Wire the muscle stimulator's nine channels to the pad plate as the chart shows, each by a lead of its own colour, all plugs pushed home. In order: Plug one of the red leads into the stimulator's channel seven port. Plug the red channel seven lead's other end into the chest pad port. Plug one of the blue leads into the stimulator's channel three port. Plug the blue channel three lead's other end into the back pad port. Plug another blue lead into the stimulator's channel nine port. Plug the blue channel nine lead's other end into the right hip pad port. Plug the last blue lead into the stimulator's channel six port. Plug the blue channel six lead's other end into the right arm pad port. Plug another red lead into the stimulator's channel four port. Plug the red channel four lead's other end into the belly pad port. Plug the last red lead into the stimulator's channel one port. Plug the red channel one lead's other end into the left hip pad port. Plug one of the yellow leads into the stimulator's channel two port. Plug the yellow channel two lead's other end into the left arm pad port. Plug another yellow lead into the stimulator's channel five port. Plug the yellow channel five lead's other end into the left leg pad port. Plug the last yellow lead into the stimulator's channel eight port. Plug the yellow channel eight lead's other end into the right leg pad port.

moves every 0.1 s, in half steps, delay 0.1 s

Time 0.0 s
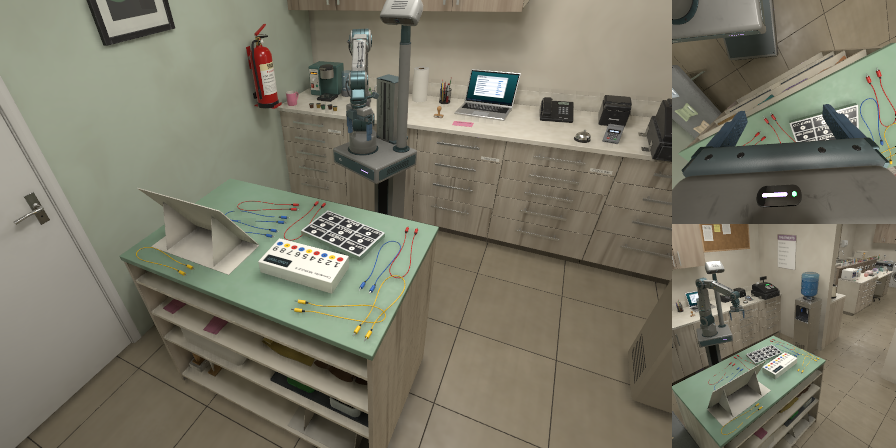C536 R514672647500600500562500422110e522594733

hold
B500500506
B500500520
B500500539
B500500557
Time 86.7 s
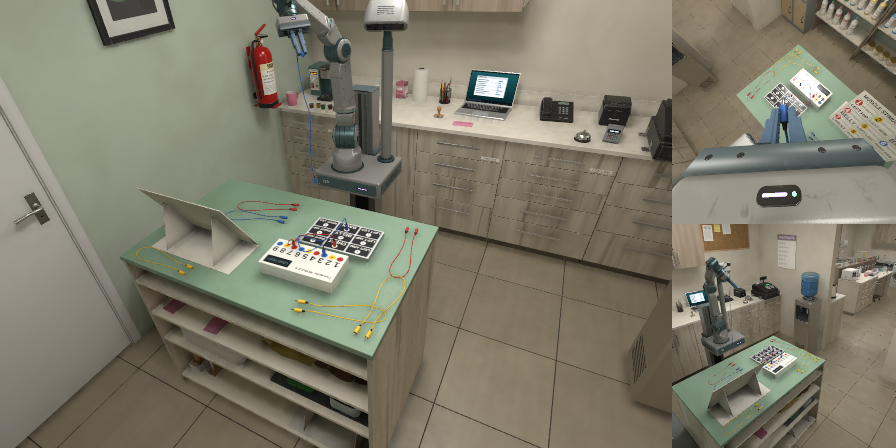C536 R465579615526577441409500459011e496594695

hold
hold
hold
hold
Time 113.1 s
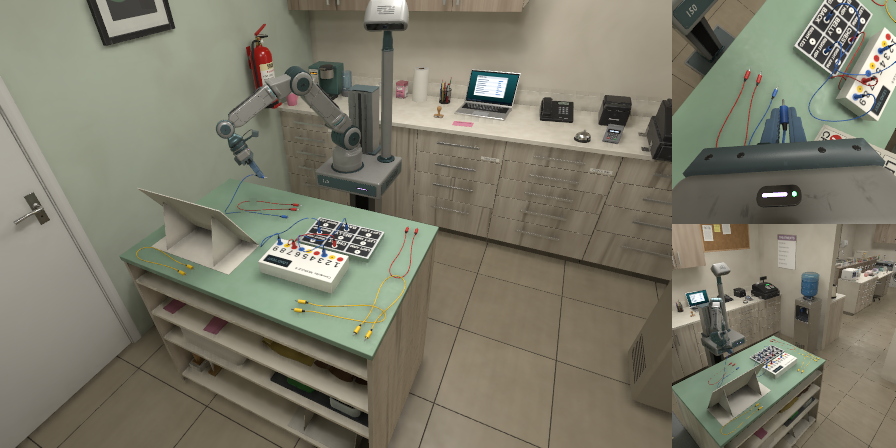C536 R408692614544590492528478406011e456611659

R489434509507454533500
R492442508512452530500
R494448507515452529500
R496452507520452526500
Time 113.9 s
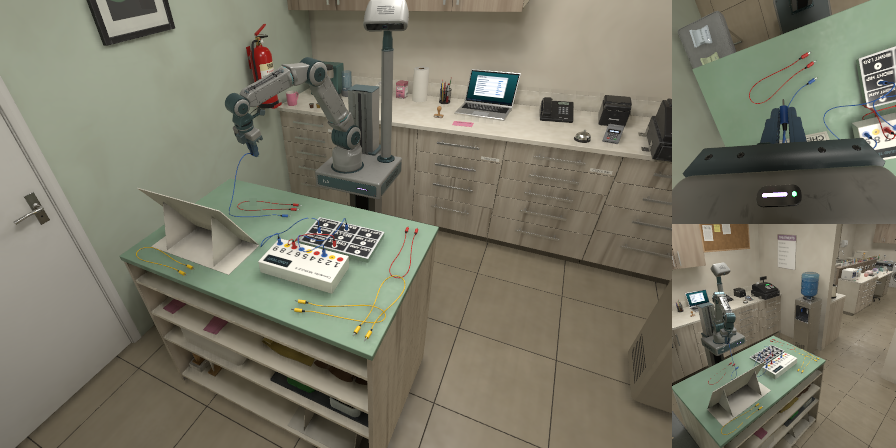C536 R406670617500595531581518445011e471605658

R499456504534456520500
R501456504536458520500
R501456504536460519500
R501456502539460517500
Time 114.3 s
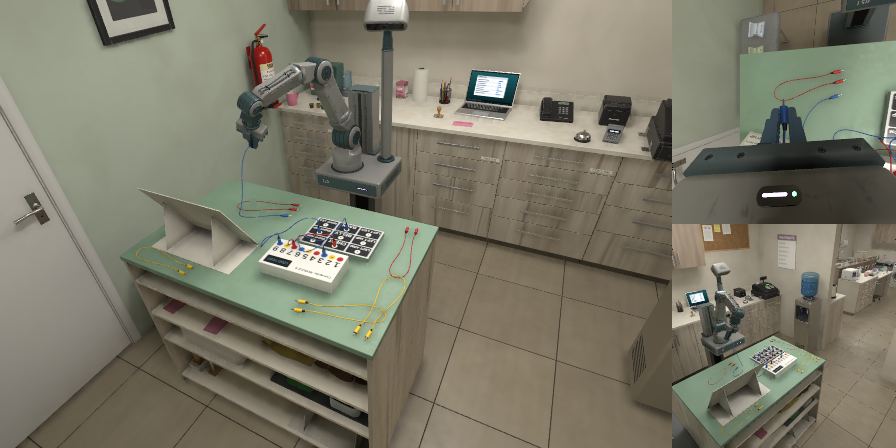C536 R406661618476584549590539478011e476604656

R501456502541460518500
R502456501541462516500
R504454501541464516500
R503452503543464516500
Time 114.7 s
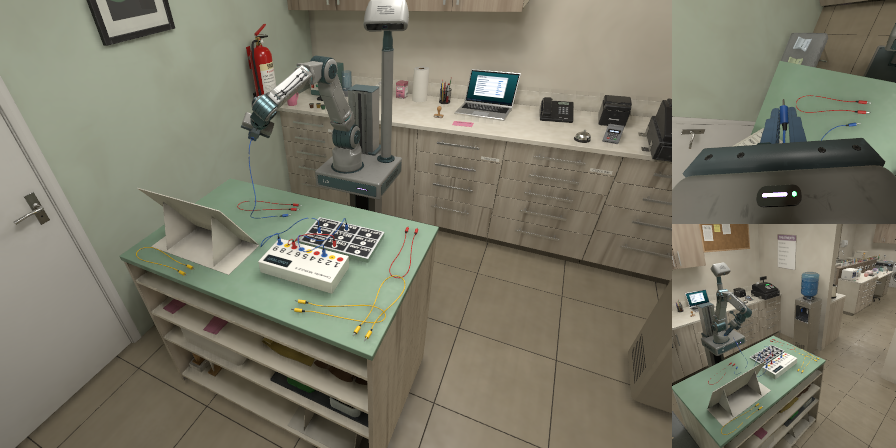C536 R406652618454564561586549514011e481603656

R503452503546464515500
R502452501546468513500
R500450500548470514500
R500448500548470514500
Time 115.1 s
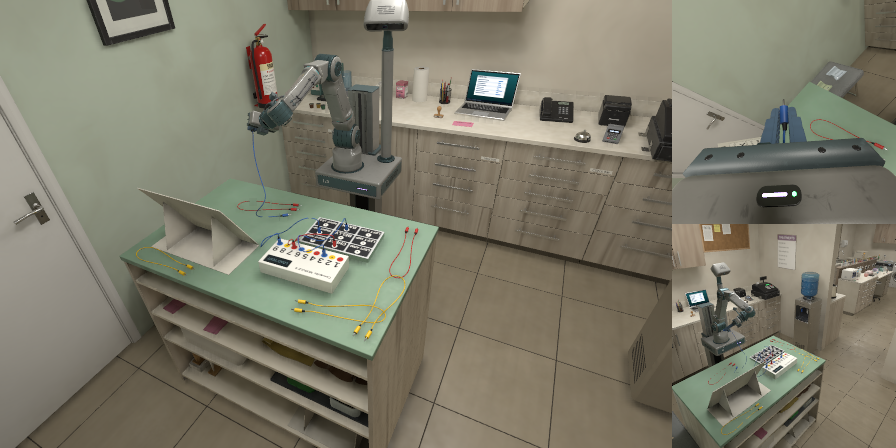C536 R407643618434539564574546549011e486602657

R499444502551472512500
R497440503551474510500
R491436502554478509500
R487426503554484507500
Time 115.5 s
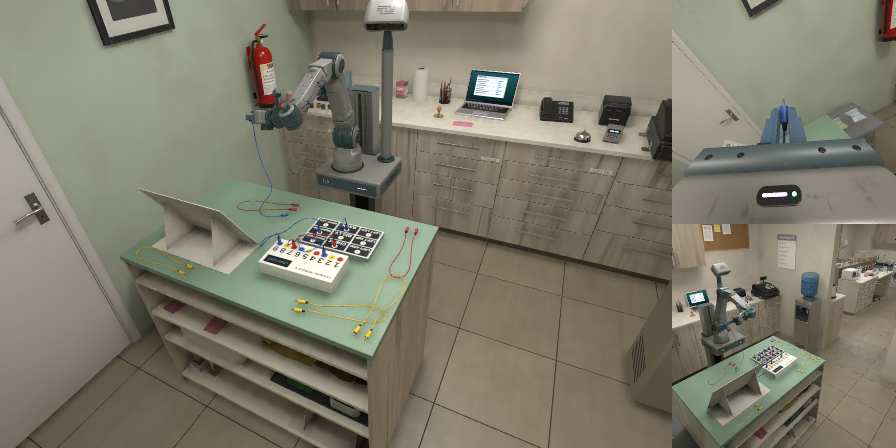C536 R406631618421512560560528575011e489600661

R480416505555490505500
R467408507546498500500
R456404508535506500500
R445408510523514500500
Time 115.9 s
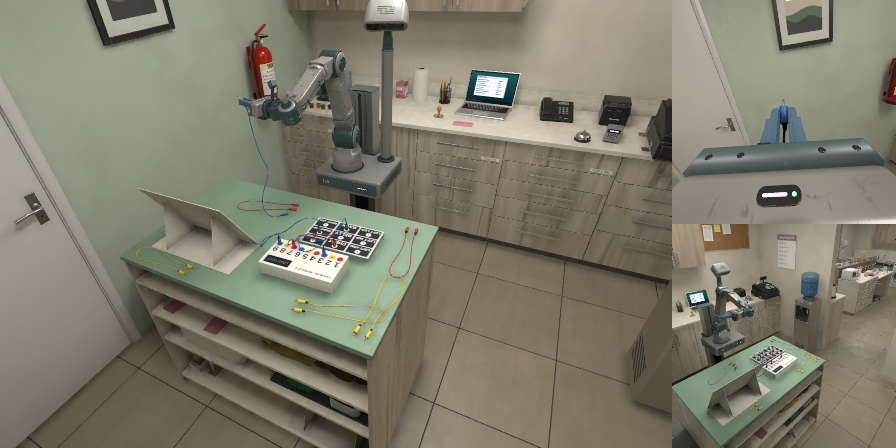C536 R400613620419493558558503581011e488599662

R438414507515516500500
R431422510508514500500
R424426512504512501500
R420434511501512504500
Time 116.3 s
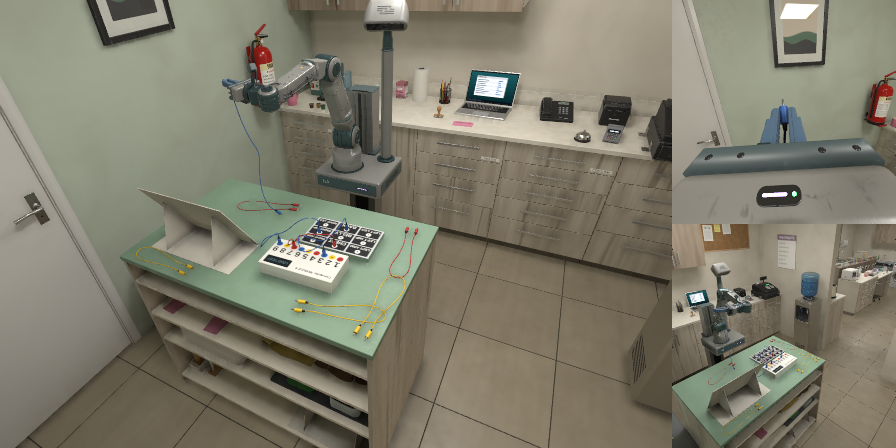C536 R387596622426489566567497575011e482603655

R416436510499510504500
R414438509500498506500
R416436512502486509500
R426444511502478509500
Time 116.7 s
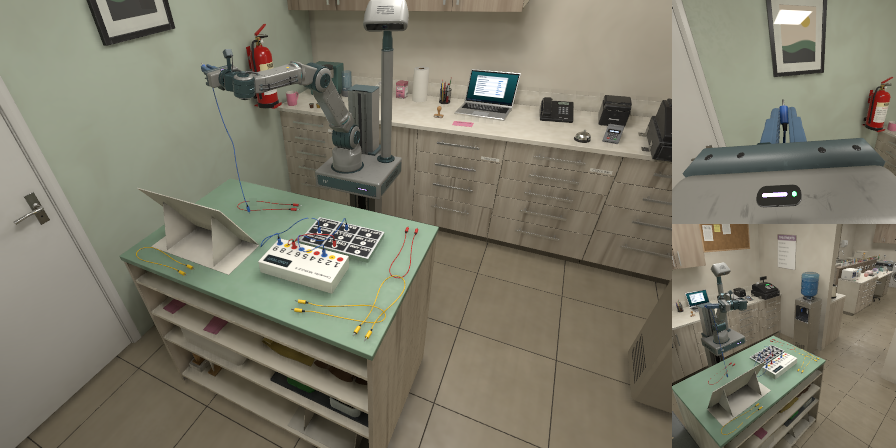C536 R370584624427486567567499574011e472609649

R442454507502476507500
R466474501
R487490501501492502500
hold
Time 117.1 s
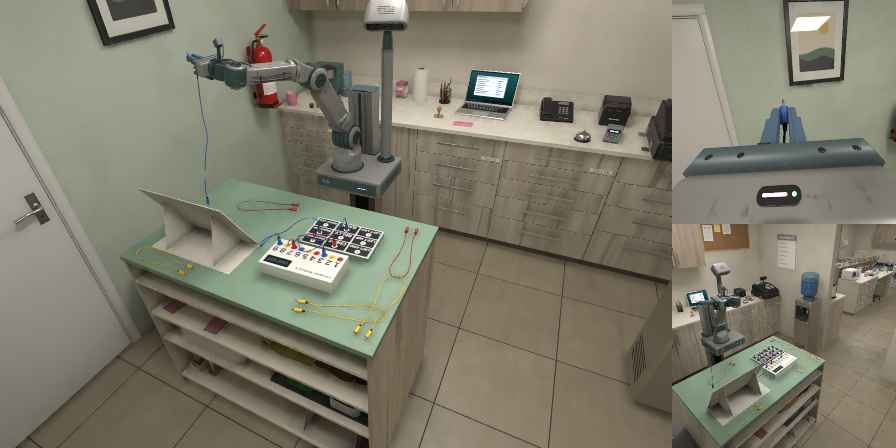C536 R362578626421483558559500580011e470608651

hold
hold
hold
hold
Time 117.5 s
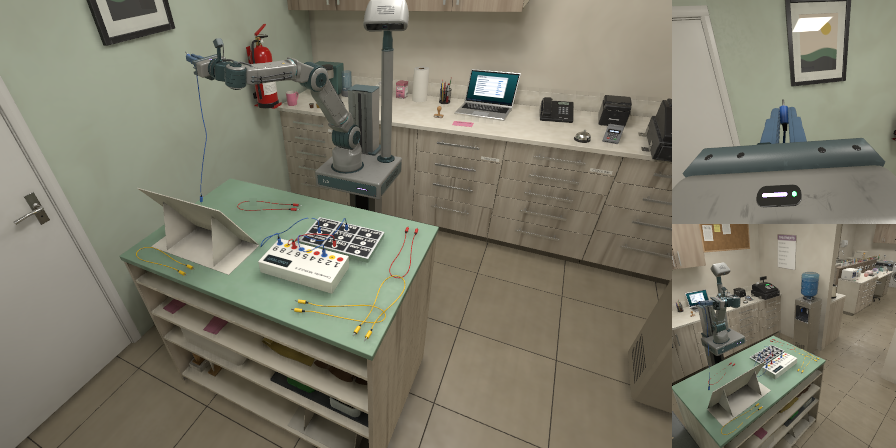C536 R362578625420482558559500581011e470608651

hold
hold
hold
hold
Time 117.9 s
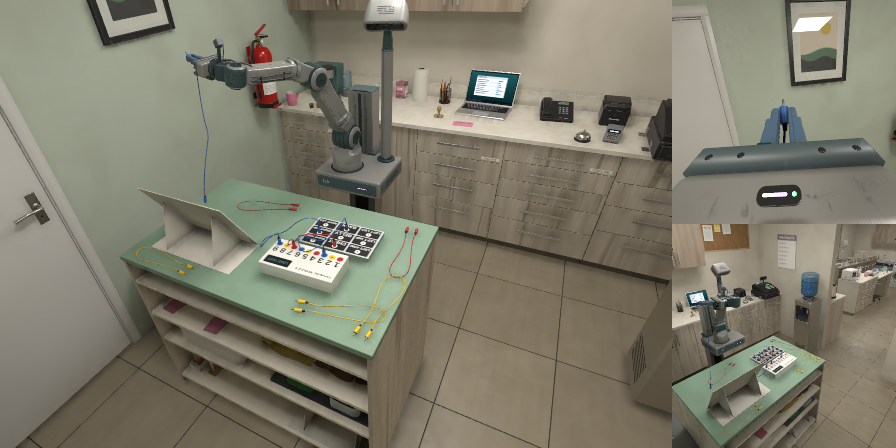C536 R362578625420482558559500581011e470608651

hold
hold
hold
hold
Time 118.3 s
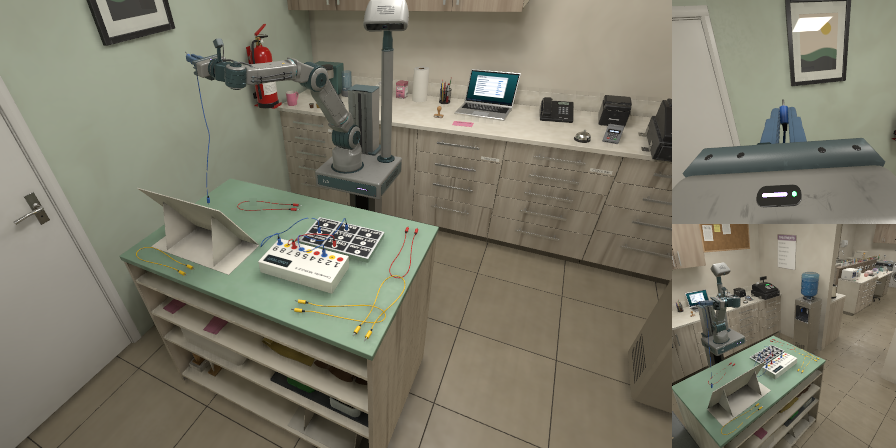C536 R362578625420482558559500581011e470608651

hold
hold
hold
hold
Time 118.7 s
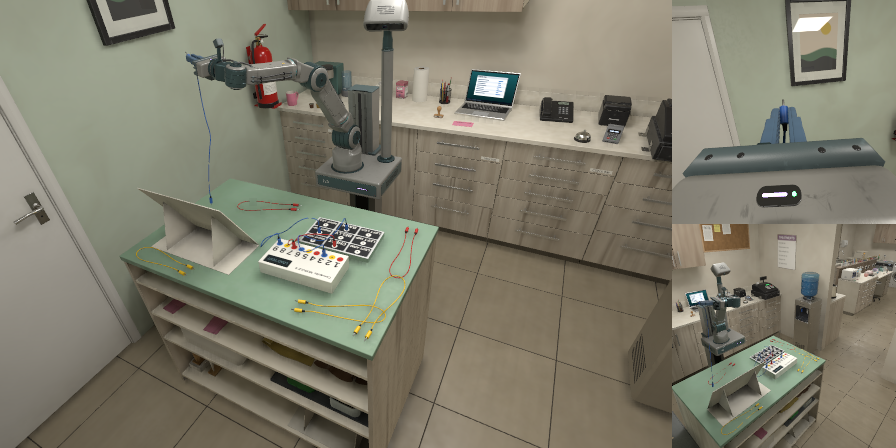C536 R362578625420482558559500581011e470608651

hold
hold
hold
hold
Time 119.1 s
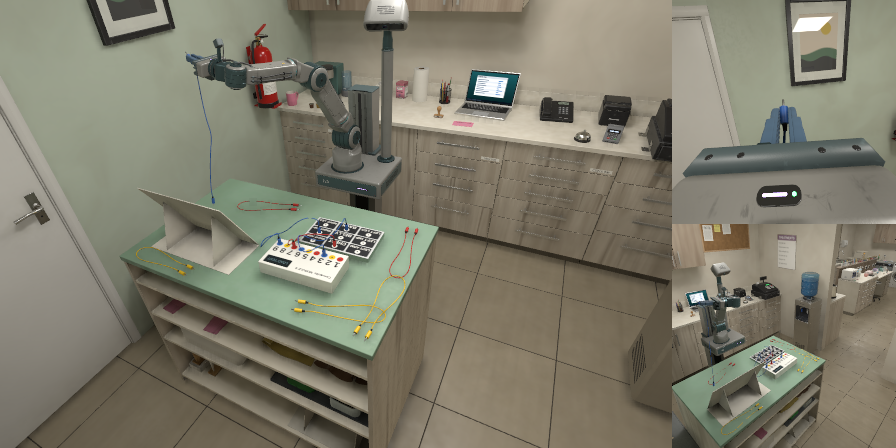C536 R362578625420482558559500581011e470608651

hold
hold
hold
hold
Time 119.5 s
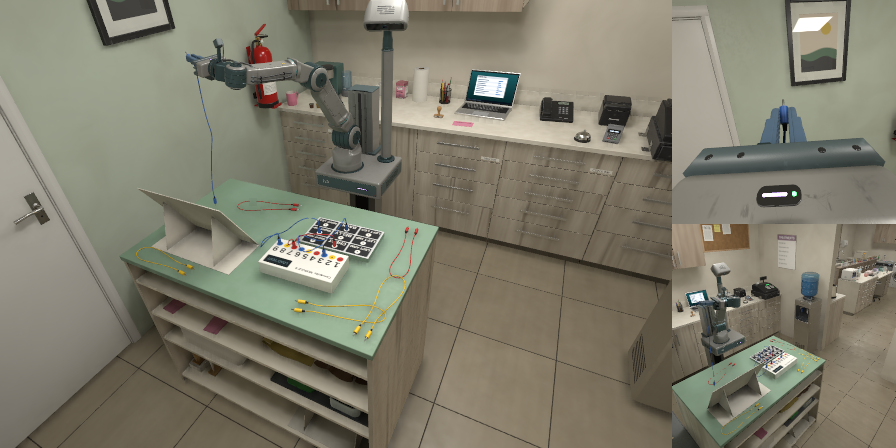C536 R362578625420482558559500581011e470608651

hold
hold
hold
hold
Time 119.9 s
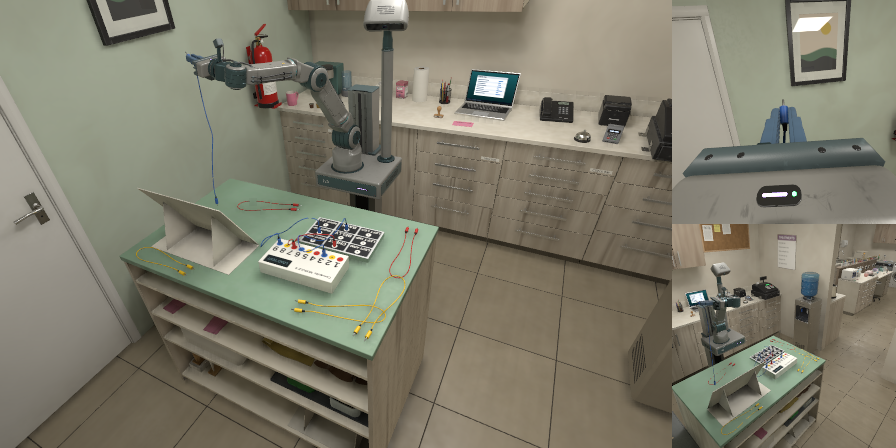C536 R362578625420482558559500581011e470608651

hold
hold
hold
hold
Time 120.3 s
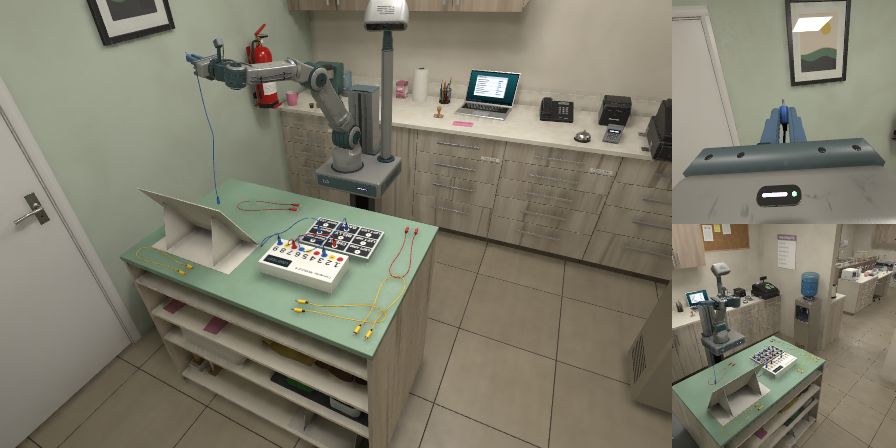C536 R362578625420482558559500581011e470608651

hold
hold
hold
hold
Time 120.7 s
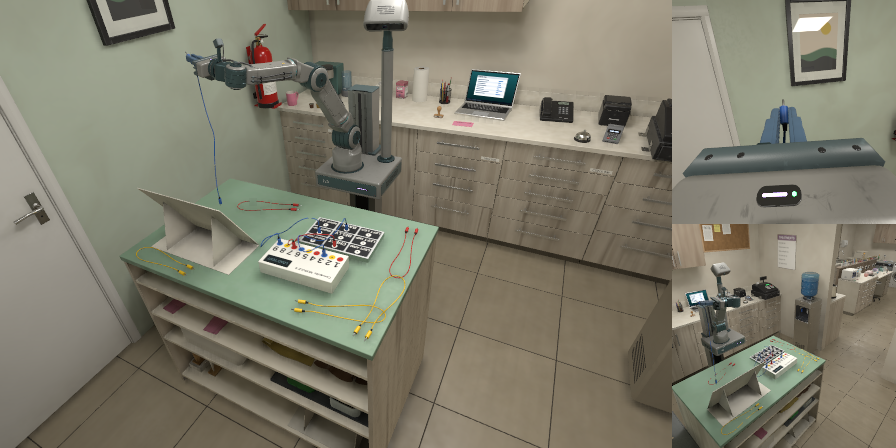C536 R362578625420482558559500581011e470608651

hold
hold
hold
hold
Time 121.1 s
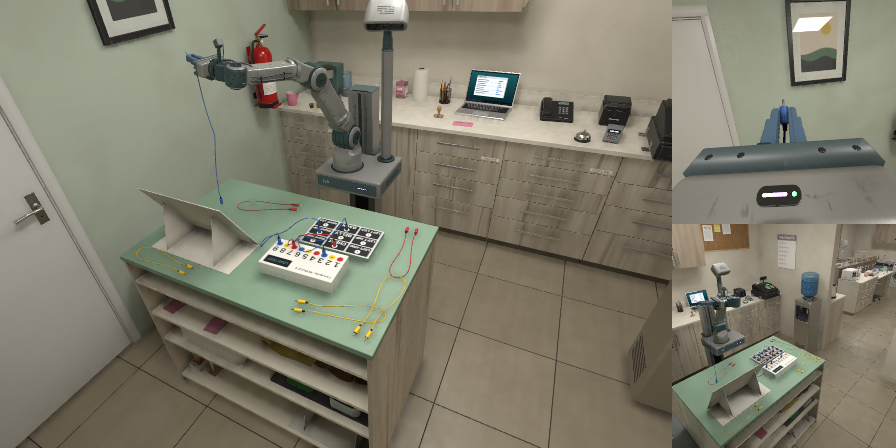C536 R362578625420482558559500581011e470608651

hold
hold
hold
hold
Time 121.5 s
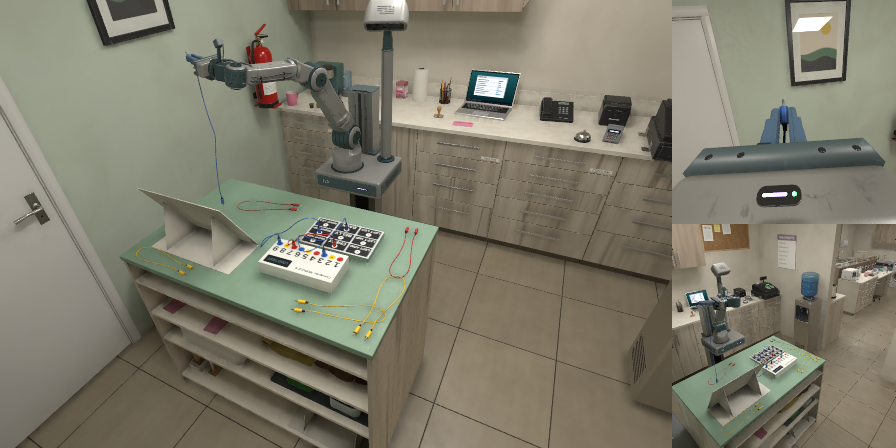C536 R362578625420482558559500581011e470608651

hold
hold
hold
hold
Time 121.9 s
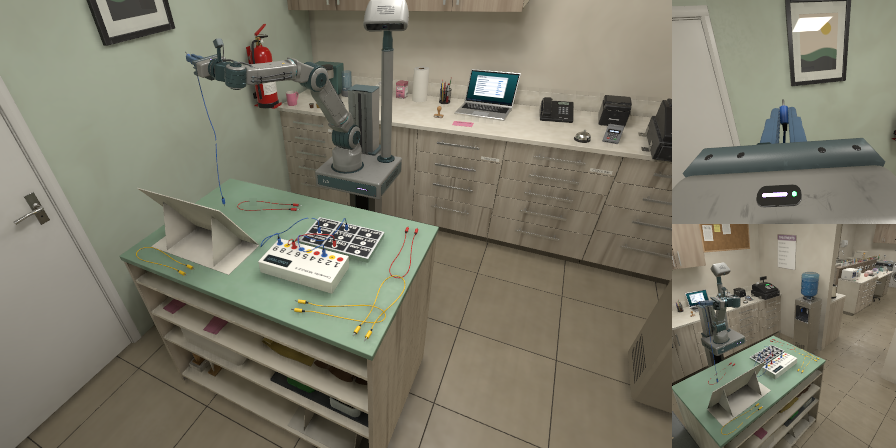C536 R362578625420482558559500581011e470608651

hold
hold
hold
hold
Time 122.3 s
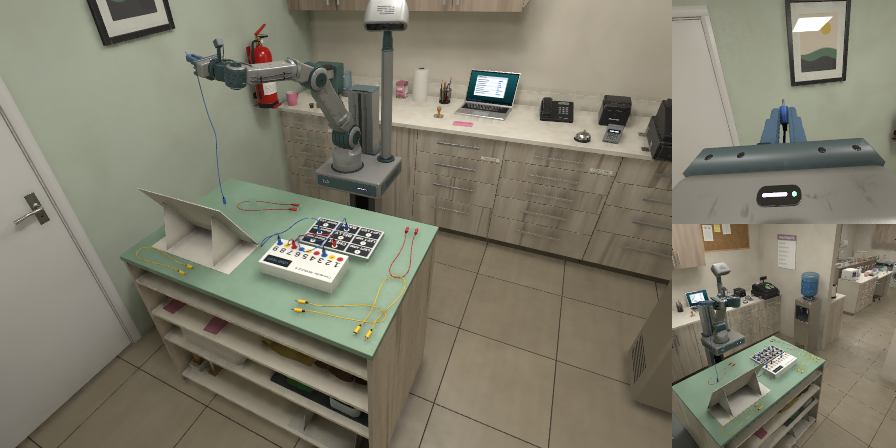C536 R362578625420482558559500581011e470608651

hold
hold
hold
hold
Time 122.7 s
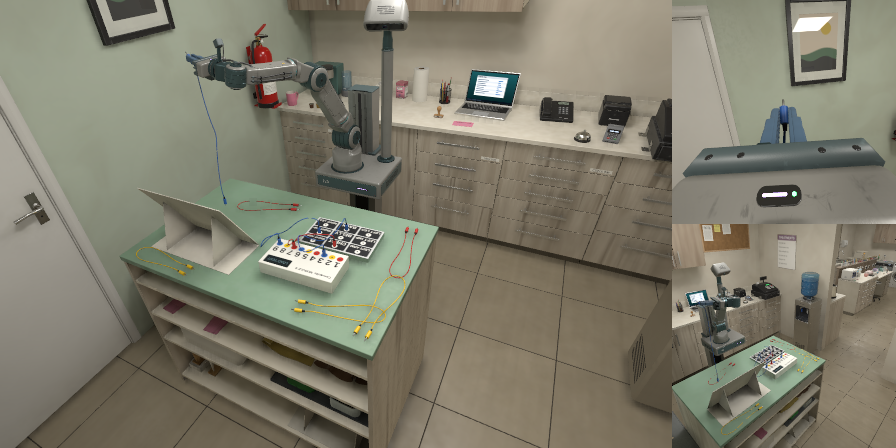C536 R362578625420482558559500581011e470608651

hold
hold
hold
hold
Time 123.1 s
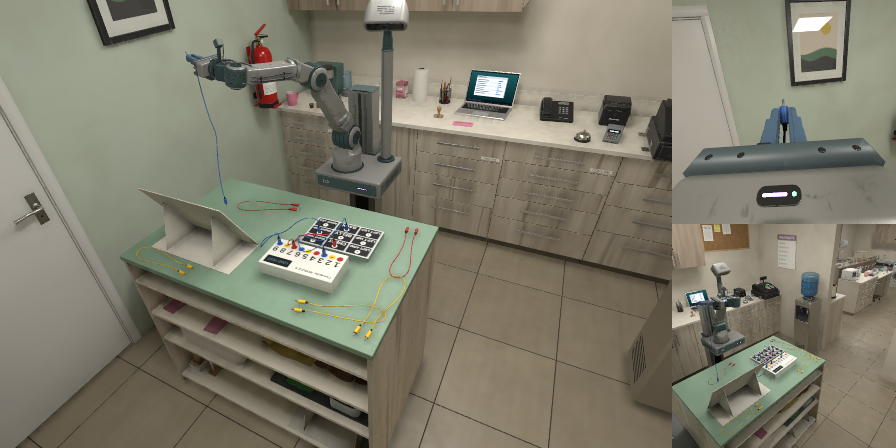C536 R362578625420482558559500581011e470608651

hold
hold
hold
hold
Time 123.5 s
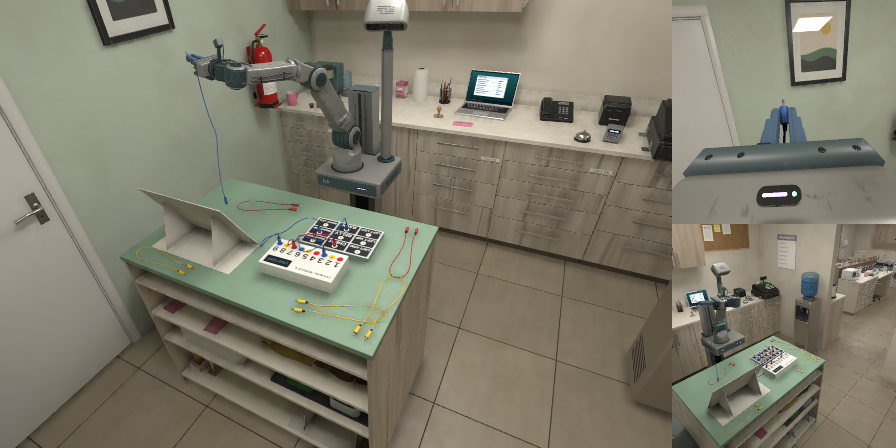C536 R362578625420482558559500581011e470608651

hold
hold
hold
R500532500
R501568498
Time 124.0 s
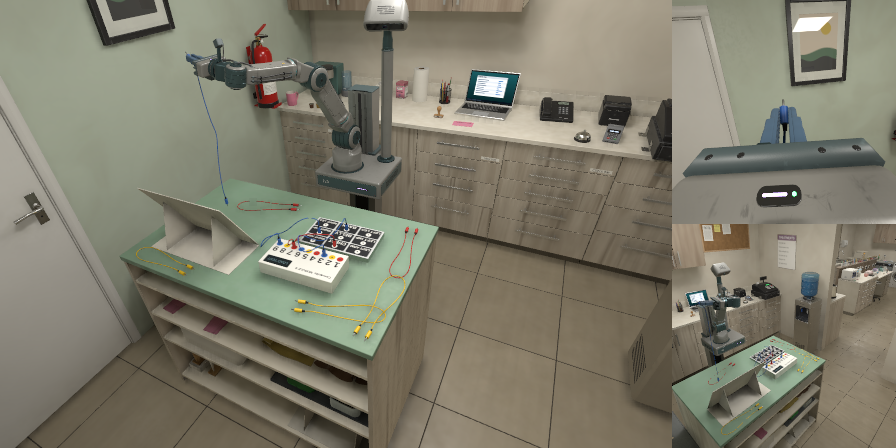C536 R362579625420483558559500581011e471608652

R512604487497500495500
R528616473491502489500
R553614451483504481500
R571606433477504473500
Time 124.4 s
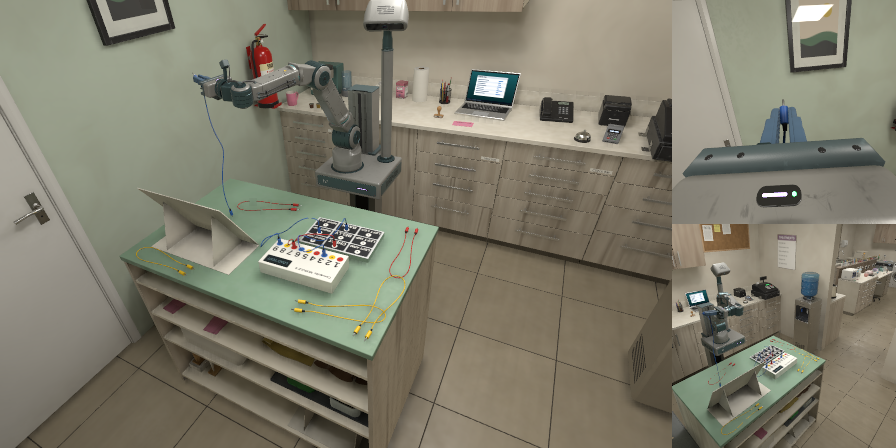C536 R367601620420491559560501580011e474607650

R582600421473500472500
R585598420470496473500
R582596421465492476500
R579594425459490476500
